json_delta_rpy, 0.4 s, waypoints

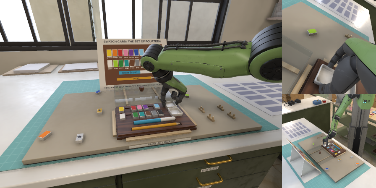R 344 -465 52, 12 -8 -99, -75 -65 -4, 26, tips 15 18 125, 15 72 125, 7 45 63, -10 43 56. Camera 210 36 337, 43 -79 -44, -87 -49 1

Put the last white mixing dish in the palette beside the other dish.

{"arm": {"position": {"x": -0.2, "y": -0.1, "z": -1.9}, "rotation": {"roll": 0.2, "pitch": -0.1, "yaw": 0.0}, "grip": 0.34, "thumb": {"thumb_x": -0.1, "thumb_y": -4.6, "thumb_z": 0.1}, "index": {"index_x": 0.0, "index_y": 5.2, "index_z": 0.3}, "middle": {"middle_x": 0.0, "middle_y": 0.0, "middle_z": -0.1}, "ring": {"ring_x": 0.0, "ring_y": 0.1, "ring_z": 0.0}}}
